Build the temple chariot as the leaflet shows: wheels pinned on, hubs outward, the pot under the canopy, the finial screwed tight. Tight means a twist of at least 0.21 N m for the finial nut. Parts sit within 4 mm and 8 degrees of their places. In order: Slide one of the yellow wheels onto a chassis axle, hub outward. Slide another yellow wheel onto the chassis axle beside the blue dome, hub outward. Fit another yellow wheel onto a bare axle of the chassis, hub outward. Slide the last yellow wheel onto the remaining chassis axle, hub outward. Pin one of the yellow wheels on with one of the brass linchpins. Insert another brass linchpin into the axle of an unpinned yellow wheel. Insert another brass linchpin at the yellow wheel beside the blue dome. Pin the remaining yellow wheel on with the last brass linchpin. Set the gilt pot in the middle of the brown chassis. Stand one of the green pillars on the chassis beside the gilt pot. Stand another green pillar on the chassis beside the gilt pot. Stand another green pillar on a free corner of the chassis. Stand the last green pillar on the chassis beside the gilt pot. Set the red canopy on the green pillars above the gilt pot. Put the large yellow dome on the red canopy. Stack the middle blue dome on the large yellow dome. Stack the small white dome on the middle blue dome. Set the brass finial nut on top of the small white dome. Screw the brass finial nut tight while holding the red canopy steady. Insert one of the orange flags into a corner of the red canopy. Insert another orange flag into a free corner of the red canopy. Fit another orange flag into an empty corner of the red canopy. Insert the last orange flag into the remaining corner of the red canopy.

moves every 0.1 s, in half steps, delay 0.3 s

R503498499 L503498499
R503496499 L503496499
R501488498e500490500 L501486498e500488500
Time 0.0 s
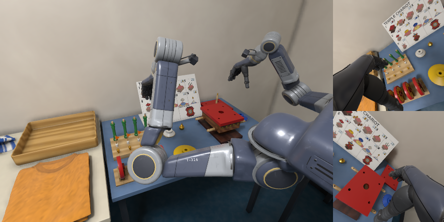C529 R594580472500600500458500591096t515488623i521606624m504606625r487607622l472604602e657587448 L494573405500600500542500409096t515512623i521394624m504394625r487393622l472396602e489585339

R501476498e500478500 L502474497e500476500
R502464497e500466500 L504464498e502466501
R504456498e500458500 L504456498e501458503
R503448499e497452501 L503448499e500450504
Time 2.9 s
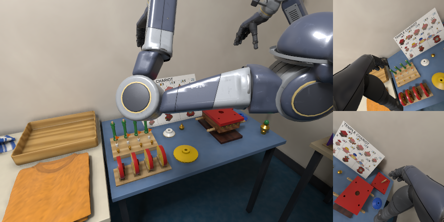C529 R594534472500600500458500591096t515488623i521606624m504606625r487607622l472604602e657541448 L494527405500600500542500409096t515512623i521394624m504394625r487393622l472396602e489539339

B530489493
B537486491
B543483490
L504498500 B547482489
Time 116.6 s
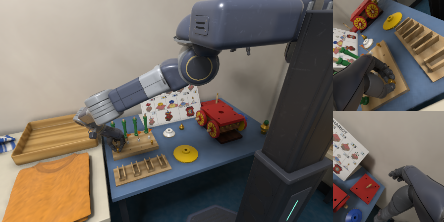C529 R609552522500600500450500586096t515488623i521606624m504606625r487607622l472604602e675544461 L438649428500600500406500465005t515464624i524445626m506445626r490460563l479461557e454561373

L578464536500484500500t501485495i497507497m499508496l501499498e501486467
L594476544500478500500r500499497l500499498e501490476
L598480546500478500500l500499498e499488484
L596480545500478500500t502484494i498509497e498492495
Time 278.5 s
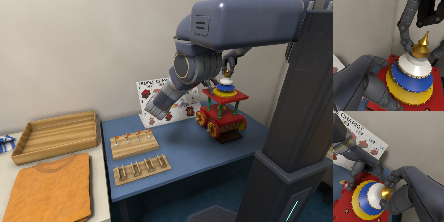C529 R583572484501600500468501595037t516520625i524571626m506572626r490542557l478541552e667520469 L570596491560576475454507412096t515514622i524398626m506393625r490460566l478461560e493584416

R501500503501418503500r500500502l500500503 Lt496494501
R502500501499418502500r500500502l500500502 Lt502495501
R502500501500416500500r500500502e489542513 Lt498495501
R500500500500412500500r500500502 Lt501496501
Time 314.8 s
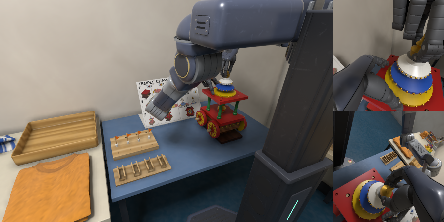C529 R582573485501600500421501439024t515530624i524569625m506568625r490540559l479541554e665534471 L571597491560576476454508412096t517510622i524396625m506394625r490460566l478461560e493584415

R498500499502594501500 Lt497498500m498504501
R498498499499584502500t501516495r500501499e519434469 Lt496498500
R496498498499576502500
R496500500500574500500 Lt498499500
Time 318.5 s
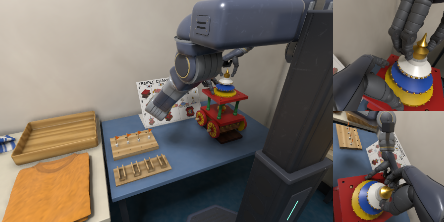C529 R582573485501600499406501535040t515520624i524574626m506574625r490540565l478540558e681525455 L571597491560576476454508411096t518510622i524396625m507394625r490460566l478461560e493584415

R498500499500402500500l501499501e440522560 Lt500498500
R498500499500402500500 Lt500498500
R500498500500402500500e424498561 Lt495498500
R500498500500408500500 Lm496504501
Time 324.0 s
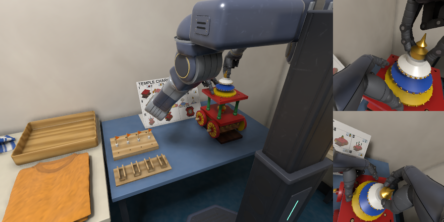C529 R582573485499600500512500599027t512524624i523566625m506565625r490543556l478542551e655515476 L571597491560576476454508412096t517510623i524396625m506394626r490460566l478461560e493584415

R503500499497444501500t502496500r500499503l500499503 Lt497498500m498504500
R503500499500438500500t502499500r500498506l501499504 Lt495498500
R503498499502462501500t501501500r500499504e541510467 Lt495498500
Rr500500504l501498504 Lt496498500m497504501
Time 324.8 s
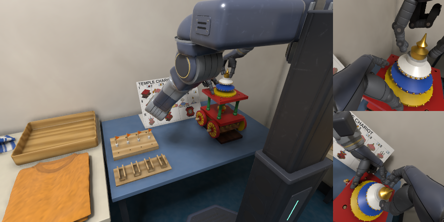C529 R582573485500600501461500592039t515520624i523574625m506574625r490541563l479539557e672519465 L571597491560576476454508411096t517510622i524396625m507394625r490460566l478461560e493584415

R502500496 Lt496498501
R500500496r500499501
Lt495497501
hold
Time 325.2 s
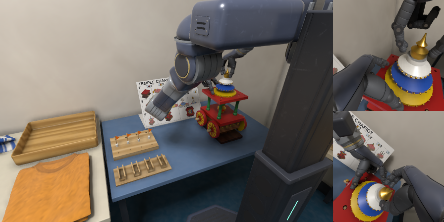C529 R582573485500600500462500592039t515520624i523574625m506574625r490541566l478539560e672519465 L571597491560576476454508412096t518510622i524396625m507394625r490460566l478461560e493584415

Lt496498500
Rt500502500i500499500m500498500 Lt500498500m497504502
Rt500505500i500495500m500495500 Lt496498500
Rt500505500 Lt497498500
Rt500505500i500495500m500495500 Lt495498500
Rt500499500i500495500m500495500 Lt500499500
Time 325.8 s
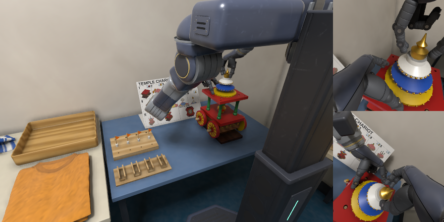C529 R582573485500600500462500592037t515521624i523573625m506573625r490540566l478539560e672519465 L571597491560576476454508412096t518510622i524396625m507394625r490460566l478461560e493584415

Rt500499500i500495500m500495500 Lt495498500m496504501
Ri500495500m500495500 Lt496498500
Ri500499500m500495500 Lt495498500
Rt500504499i500499499m500499499 Lt497498500
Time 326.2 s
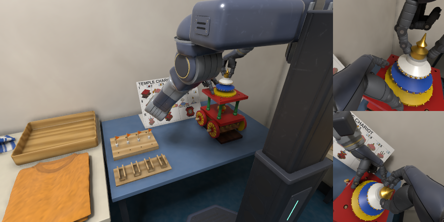C529 R582573485500600500462500592029t515523625i524566625m506566625r490540566l478539560e672519465 L571597491560576476454508411096t518510622i524396625m507394626r490460566l478461560e493584415

Rt501515496i499494498m500495497r500501498l501500498 Lt495498500
Rt502524494i499490497m499491496r500500497 Lt496498500
Rt502523494i498489497m499490496r500500497l501501497
Ri498489497m499489496r500500497 Lt497498500m497504500
Rt501522493i498488496m500488495r500500497l501500497
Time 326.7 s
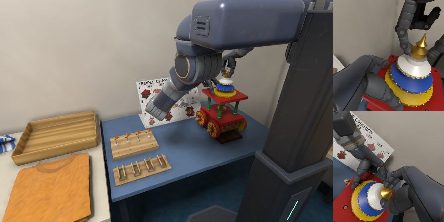C529 R582573485500600500462500592025t515524624i524564625m507564625r490540565l479539559e672519465 L571597491560576476454508411096t517510622i524396625m506394626r490460566l478461560e493584415

Rt502523493r500500497l500500498
Rt502524493r500500497l500500498 Lt500499500
Rt502525492r500500497l500500498 Lt496498500
R501498498500508500500i498488496m499488495l500501498 Lt497498500
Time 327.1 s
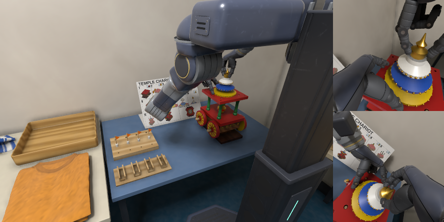C529 R582573485500600500461500592023t515525624i524564625m506563625r490540562l479540555e672519465 L571597491560576476454508412096t517510622i524396625m506393625r490460566l478461560e493584415

R501498498500520500500t502526491r500501497l500501498 Lt495498501
R499498497500528500500i498487496m499487494l500501498 Lm497504502
R499498497500532500500t503529490i498486495m499486493
R499498497500532500500t504530489i498485495m499485493r500501499l500501499 Lt497498500
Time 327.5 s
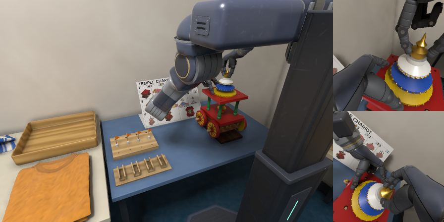C529 R582573485500600500466500594023t515525624i524564625m506564625r490540559l479540553e671519466 L571597491560576476454508412096t518510622i524396625m506393625r490460566l478461560e493584415

R499498497500530500500e462486524 Lt498498500m497504501
R499498497500520500500r499502499 Lt496498500
R499498497501508498500t506529490 Lt500498500
Lt497498500
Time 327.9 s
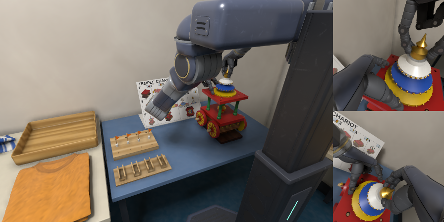C529 R582573485500600500486500599023t513526624i524563625m506564625r490541557l478541551e664517471 L571597491560576476454508412096t517510623i524396625m506394626r490460566l478461560e493584415

Lt495498500
Rt508529490 Lt497498500
Lt495498500
Lt500498500
R498498499 Lt496498501
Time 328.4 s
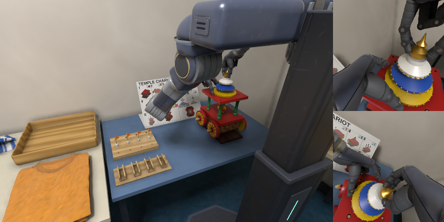C529 R582573485500600501495499600022t512527624i525563625m505563625r490543556l478542551e660516473 L571597491560576476454508412096t517510622i524396625m506394625r490460566l478461560e493584415

Lt500498501
Rt508529489i496484494
hold
Lt495498500
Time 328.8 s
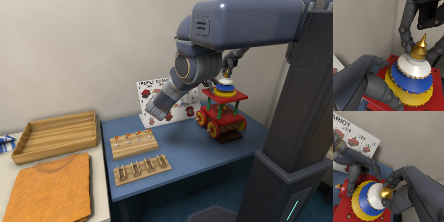C529 R582573485500600501494499600022t513527624i525563625m505563625r490543556l478542551e660516473 L571597491560576476454508412096t517510622i524396625m506394625r490460566l478461560e493584415

R498496499498504499500 Lt496498500
R496496498498516499500
R496498498500524500500 Lt495497500
R496498498500528500500 Lt496497500
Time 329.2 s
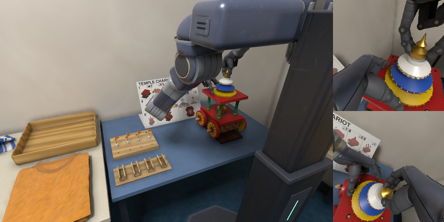C529 R582573485500600500495500600022t513526624i524563625m505563625r490543556l478542551e660516473 L571597491560576476454508412096t517510623i524396625m506394625r490460566l478461560e493584415

R496498498500526500500 Lt499497501m497503501
Rt509529489 Lt497497501
Lt501498501
R498498499500502500500 Lt496497500
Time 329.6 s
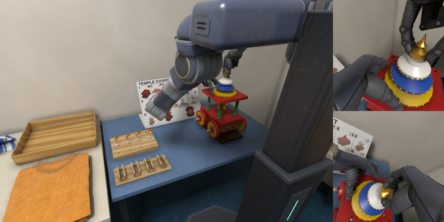C529 R582573485500600500512500599022t513526624i524563625m505563625r490543556l478542551e655516476 L571597491560576475454508412096t516510622i524396625m506394625r490460566l478461560e493584415

Lt497497500
Lt496497500
Lt497497501
Rt506520494i498489496m501491496 Lt501498501m497502501
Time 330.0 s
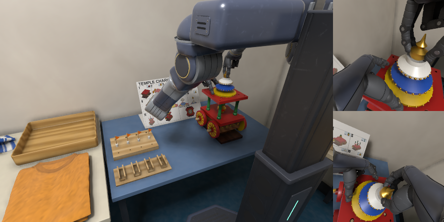C529 R582573485500600500516500599022t514526624i524563625m505563625r490543556l478542551e653516477 L571597491560576475454508412096t516510622i524396625m506394625r490460566l478461560e493584416

R498498499500498500500t501505499i499497499m500498499 Lt498497500m497502500
R498498499500494500500t500499500i500501500m500501500 Lt496497500
R499498497500486500500t500498500i500502500m499502500 Lt496497500
R501498498499478502500t501497500i500504500m500503500e528498483 Lt497498501
R501498498500472500500t501496500i500505500m500505500r500500501l500500501 L500512496497498501500t496497500
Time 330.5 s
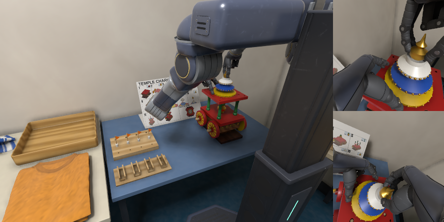C529 R582573485500600500515500599023t514526624i524564625m505563625r490543556l478542551e653516477 L571597491560576475454508412096t517510622i524396625m506394625r490460566l478461560e493584415

R503498499500470500500t501495500i500507500m501508500r500498504l500498504 Lt495498500m497503501
R503500499500468500500t501497500r500499503l500499503 L502512496498498504500
R503500499500468500500i499504500m501504500r500498506l501498505 L502512496498496504500t498498500
R501500498500468500500m501501500l500500503 Lt498498500
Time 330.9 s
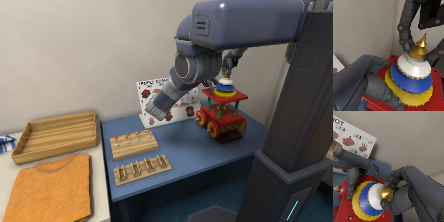C529 R582573485500600500500500600031t514522624i524568625m505567625r490543556l478542551e658515474 L571597491560576476455508411096t518510623i524396625m506393625r490460566l478461560e493584415

R501500498500470500500r500500504l500500503e537508474 Lt496497501m496503502
R500500500499474502500t500501500r500500502l500500502 L502512496t497497501
R500500500499480502500r500500502 Lt496497501
R500500500500490500500r500500502l501500501 Lt497497500
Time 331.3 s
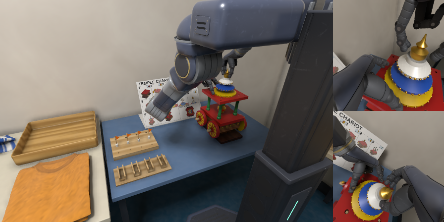C529 R582573485501600500478500598040t515519624i524573625m506574625r490541561l478540556e667518469 L571597491560576477456507410096t516510622i524396625m507394625r490460566l478461560e493584415

Rr500500502l501500501 Lt498498500
Lt502498500
Lt498497500m496502500
R501498498l500499501 Lt496497501
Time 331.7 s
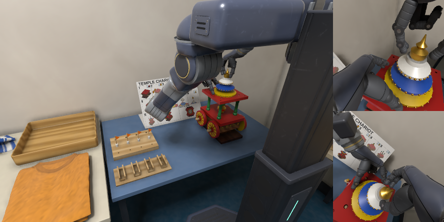C529 R582573485500600500461500592039t515520624i523574625m506574625r490540565l478540558e672519465 L571597491560576477456508410096t515510622i524396625m506394626r490460566l478461560e493584415

Lt496498500
Rt500502500i500498500m500498500 Lt496497501
Rt500504500i500496500m500495500
Rt500504500i500496500 Lt499498501
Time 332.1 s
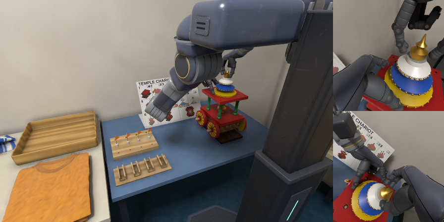C529 R582573485500600500461500592039t515520624i523574625m506574625r490540566l479539559e672519465 L571597491561576477456508410096t517510622i524396625m506394625r490460566l478461560e493585414

Rt500504500i500496500m500495500 Lt501498500
Rt500504500i500496500m500495500 Lt497498500
Rt500499500i500496500m500495500 Lt498498500
Rt500498500i500496500m500495500 Lt500498500
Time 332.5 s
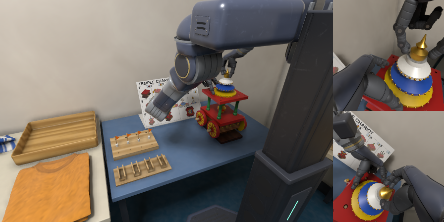C529 R582573485500600500461500592033t515523624i523571625m506570625r490540566l478539560e672519465 L571597491560576477456508410096t516510622i524396625m506394625r490460566l478461560e493584415

Ri500496500m500495500 Lt498498500m497501501
Ri500495500m500500499 Lt496498500
Rt501510498i500497499m500496498r500500499l501500499 Lt497498501
Rt501520495i499493497m500492496r500500497l501500497 Lt496497501
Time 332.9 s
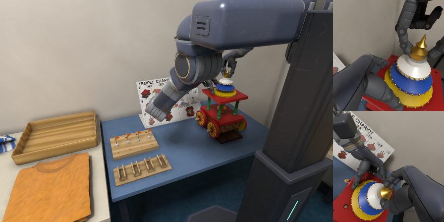C529 R582573485500600500461500592028t515523624i524566625m506565625r490540566l478539560e672519465 L571597491560576477456508410096t517510622i524396625m506394625r490460566l478461560e493585415

Rt502523494i498491497m500490496 Lt498498501
Ri498489497m499489496r500500497l501500497 Lt496498500
Rr500500497l501501497
Lt501498500
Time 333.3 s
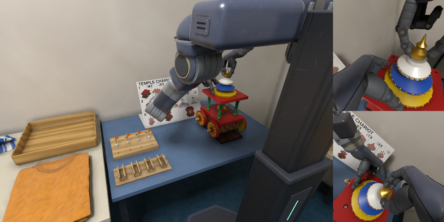C529 R582573485500600500461500592024t515525624i524565625m506563625r490540564l479539558e672519465 L571597491560576477456508410096t516510622i524396625m506394625r490460566l478461560e493585415

Rr500500497l500500498 Lt496498500
Rr500501497l500500498 Lt496498500
Lt498498501
Rm500491496r500501497l500501498 Lt496498500
R499500497500510500500 Lt497498500
